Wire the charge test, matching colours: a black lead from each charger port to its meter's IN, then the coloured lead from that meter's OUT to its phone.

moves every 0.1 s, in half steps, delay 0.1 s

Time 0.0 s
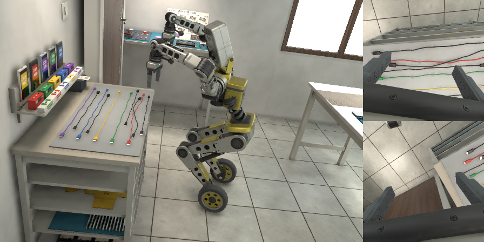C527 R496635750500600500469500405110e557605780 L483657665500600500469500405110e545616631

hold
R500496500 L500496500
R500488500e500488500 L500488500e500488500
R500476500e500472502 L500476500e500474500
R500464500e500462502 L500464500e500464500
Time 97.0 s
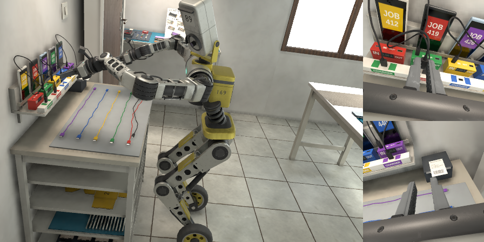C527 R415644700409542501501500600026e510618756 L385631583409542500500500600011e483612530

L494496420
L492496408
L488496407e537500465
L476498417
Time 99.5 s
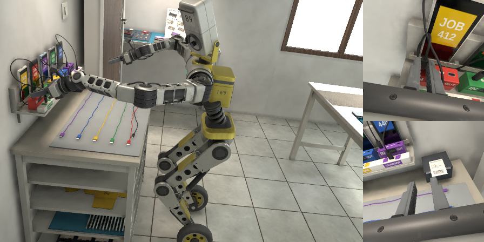C527 R416644700409542501501500600026e510618756 L366644555409541499499500600011e483619529

L504538499501500494500
L504548499500500490500
L504554499
hold
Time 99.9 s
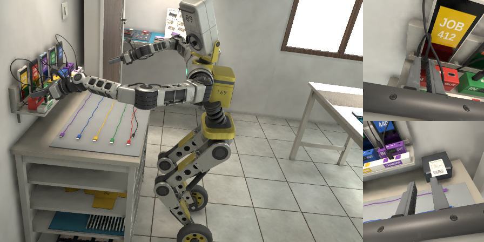C527 R416644700409542501501500600026e510618756 L366644554408539499499500600011e483620528

L504550499
L502540500
L500526498498500488500
L500518498499500492500
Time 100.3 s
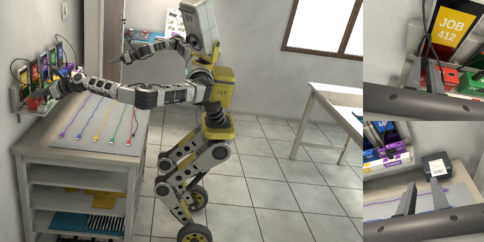C527 R416644700409542501501500600026e510618756 L366644554408540500499500600011e483620528

L500512498
L500510498
hold
hold
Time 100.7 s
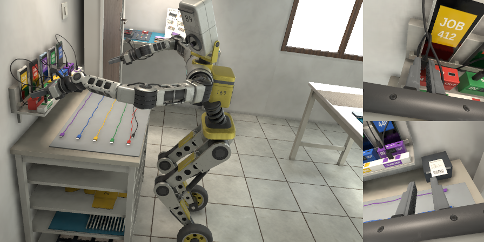C527 R415644700409542501501500600026e510618756 L366644554409541500500500600011e483620529

L500508498
L499508496500500498500
L499508494
hold
L500508498
L498506502
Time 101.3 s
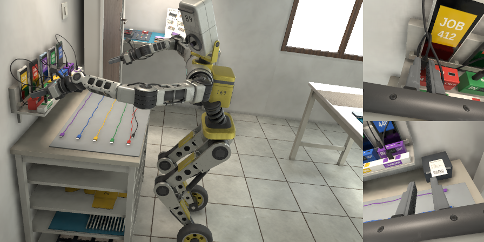C527 R415644700409542501501500600026e510618756 L366644554409541500500500600011e483620528

L499506506
L500506510
L500506514
L499506516
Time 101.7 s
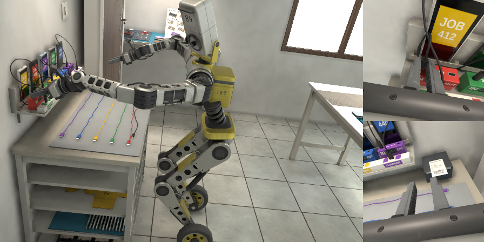C527 R415644700409542501501500600026e510618756 L366644554409541499499501600011e483620529

hold
hold
L500508512
L499508508
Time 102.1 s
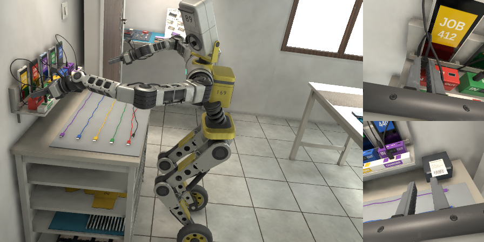C527 R415644699409542501501500600026e510618756 L366644555409541497498501600011e482620529

L501512504
L500518500
L502528500501502494500
L502538500
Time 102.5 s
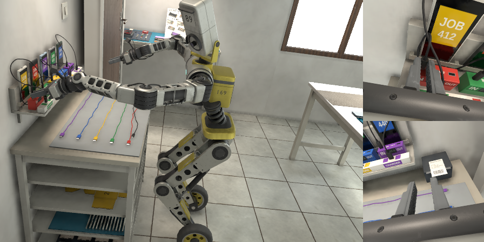C527 R416644700409542501501500600026e510618756 L366644554409541499499500600011e483620529

L504546501500500490500
L506550501e496504503
L506554501500500488500
L506558501
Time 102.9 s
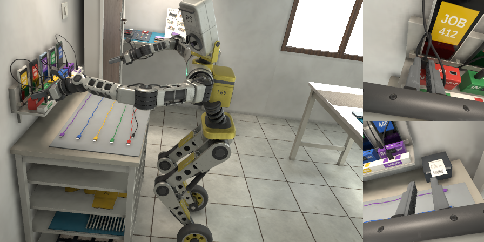C527 R416644700409542501501500600026e510618756 L366646554408540499499500600011e483621528

L506552501
L504544499500500486500
L502530500500500488500
L502516500501500492500
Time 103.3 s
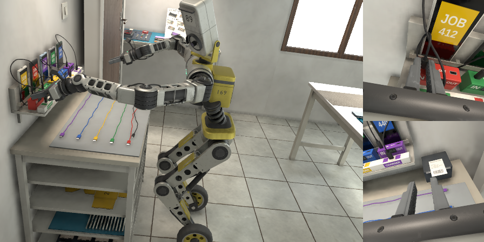C527 R416644700409542501501500600026e510618756 L366646554409540500500500600011e483620528

L500506500
L500500500499500496500
L500498500
L500498500500500500500
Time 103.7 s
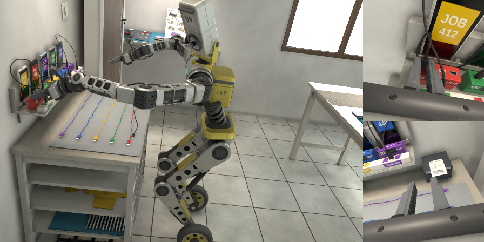C527 R415644700409542501501500600026e510618756 L366646554409542499500500600011e483620529

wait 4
L500496500
hold
hold
L500496500500500502511
hold
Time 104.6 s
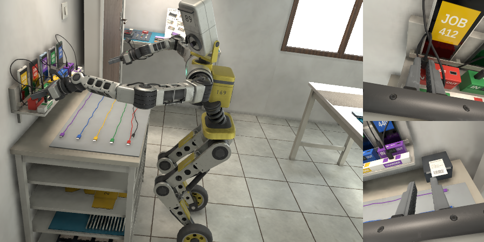C527 R415644700409542501501500600026e510618756 L366646554409542500500500600013e483620529

hold
hold
R502502500502498498500 L506500499
R506506499503496495500 L514496500
R512510498507492491500 L528488499498500498500
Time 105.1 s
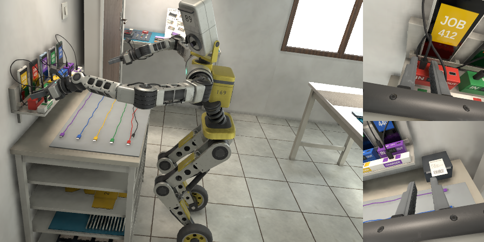C527 R416645700410543500500499600026e510618756 L366645554409542500500500600022e484619527

R519516495512488486500 L545482500495504497500
R525520494515486483500 L557480500493508493500
R528524495517484481500 L561488502487514486500e541474467
R528524495517484479500 L563498503481518483500
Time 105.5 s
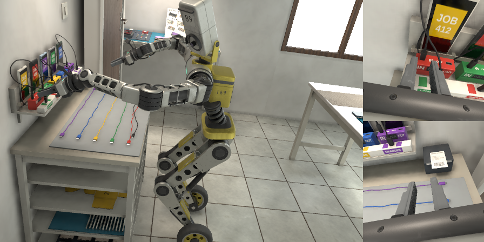C527 R420648698415553497490490599026e512617757 L377641554411545502504504600022e491616520

R528522495517484479500 L565504503479520481500
R530524495517482479500 L565510501478522479500
R530524495517484479500 L565510503478522479500
R528522495517484479500 L564512507478522479500
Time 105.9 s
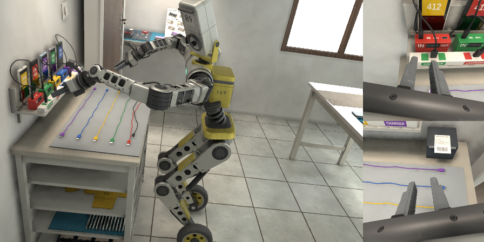C527 R427654698425566494475481595026e513616757 L391642555419558507521519596022e499613515

R528524495517484479500 L561520514478522479500
R530524497517484479500 L560526518478522479500
R530522497517482479500 L557530523478522479500
R530522497515482479500 L557532523478522479500e506488499
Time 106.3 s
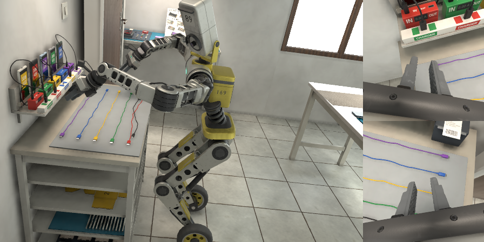C527 R433659697438578495460474588026e511615756 L405646558430571509541529586022e503612513

R528522497515484481500 L557532525478522479500
R528522497517484481500 L555530525479520481500
R530522497517484479500e484484491 L555532523479520481500
R528522499517484479500 L557532523478522479500
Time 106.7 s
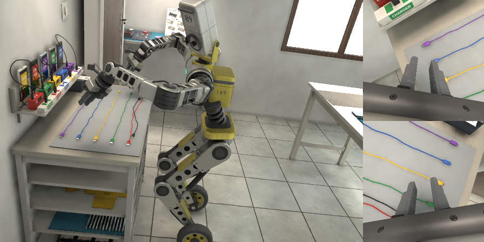C527 R440664696451587498444471578026e509613755 L418653564443582506559535573022e503610513

R528520499517484479500 L557530523478522479500
R530522499517484479500 L557530523478522479500
R530520497517484479500 L557530523478522479500
R530520499517484479500 L557530523478520479500
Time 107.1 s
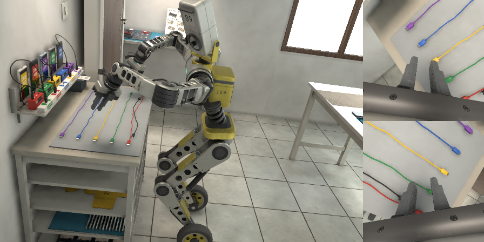C527 R446668695466594504431472566026e505611752 L431660569457590500575536555022e501609515

R530520499517482479500 L557530523478520479500
R530520499517482481500 L557530523478522479500
R528520499517484481500 L556530521478522479500e477486520
R526522500517484479500 L556528521479522481500
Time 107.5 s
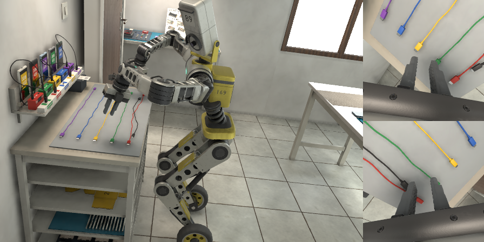C527 R452672695478597512420475554026e501610750 L442666573469595492587532538022e497608517

R524522500517484479500 L557526523479522481500
R520524501517484479500 L554528521478522479500
R516528501517484479500 L552532520478520479500
R515528504515484479500 L550536518478520479500
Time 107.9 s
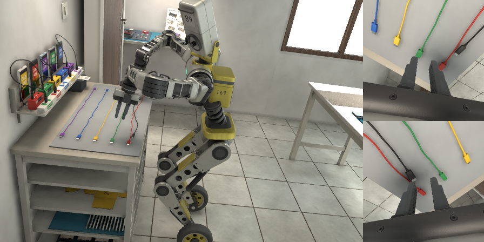C527 R458678695493597524409484539026e493610744 L455673578482596478596521515022e489606525

R515528504515484481500e471498474 L545540517478522479500
R516528501517484481500 L541544513481522481500
R514526502517484481500 L537546512481520481500
R511520502513486484500 L528540509483516485500
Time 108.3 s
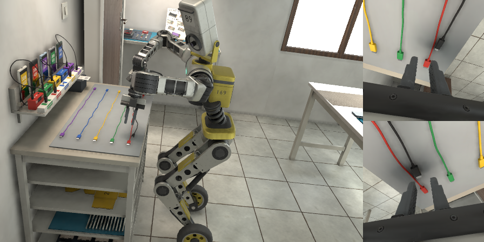C527 R461684696503594534404493528026e488610740 L464680582491594466600510499022e482607532

R506514501508490488500 L519526507488512490500
R504508499 L511514502495506495500
R502504500502498498500 L504506501
L500502502500500500500
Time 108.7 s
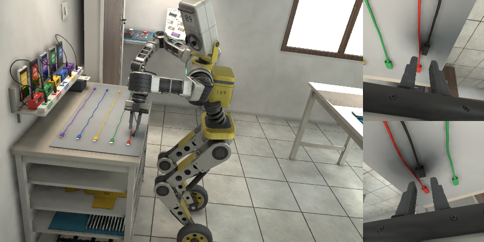C527 R463687696508591541402500520026e484611736 L469687583495591458599500489022e476610539

hold
hold
hold
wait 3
R500508500500502500500 L500510500e497500507
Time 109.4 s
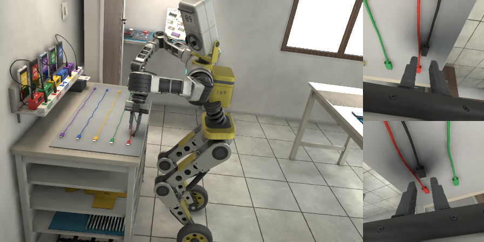C527 R463687696508591542402500519026e484612736 L469687583495591458599500489022e476610539

R500516502 L502522500
R500524502 L504528499
R500526500 L506528499
R498522500 L506518499
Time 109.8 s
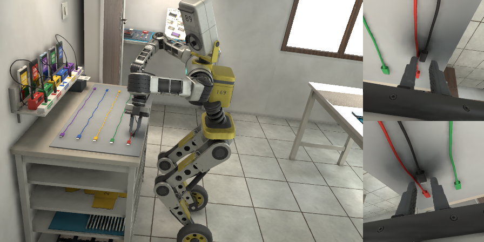C527 R463692696509591542402500520026e483614735 L470692583495591458599500489022e475613541

R496512501 L508508499
R494506501 L510504498
R494504501 L510504498
R496504501 L508504499
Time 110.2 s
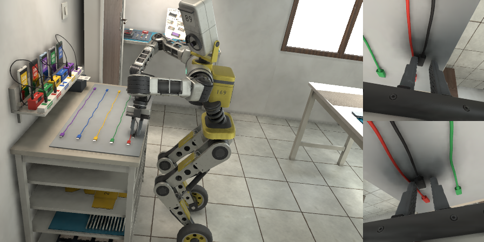C527 R462694696509591542402500520026e482615735 L472694583495591458599500489022e475614540

R498504500 L506504499
R498506500 L502506500
L500506500
R500502500
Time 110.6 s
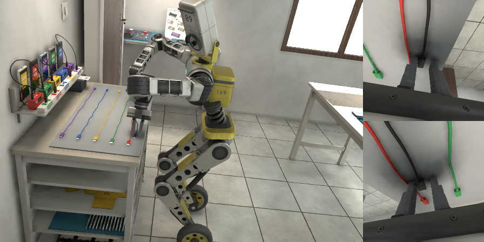C527 R461695696509591542402500520026e482615734 L472695583495591458599500489022e475614540

R500502500500500500474 L500502500500500498478
hold
hold
hold
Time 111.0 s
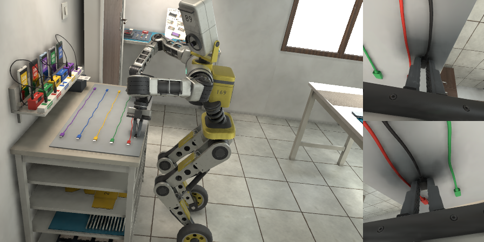C527 R461695696509591542402500520015e482615734 L472695583496591458599500489011e475614541

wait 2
R500494498498502500500 L501492504502500502500
R499482494496502503500 L499482506503498504500
R496466487495506507500 L495468509507492507500
R490456477492510512500 L492458512512486510500
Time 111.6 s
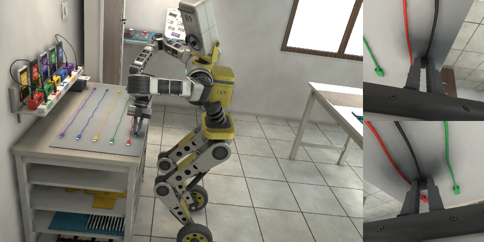C527 R461691695507592539403498523015e483614735 L472691584494592460600503492011e476612539

R476454468487514516500 L481458509519482515500
R465458459483516521500 L470462503521480519500
R455462453481518521500 L461466497522478521500
R451466452481518521500 L457468495522478521500
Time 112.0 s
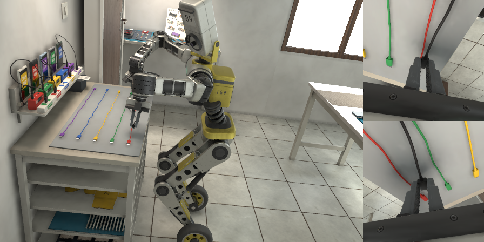C527 R455682688499596529406489533015e484611735 L467683585488595472599514506011e481609533

R447466452482518523500e494482487 L452468494522478521500
R447464450482518523500 L452468494522478521500e534494464
R449464450482518523500 L454466492522478521500e533492470
R449466452482518523500 L454466492522478521500
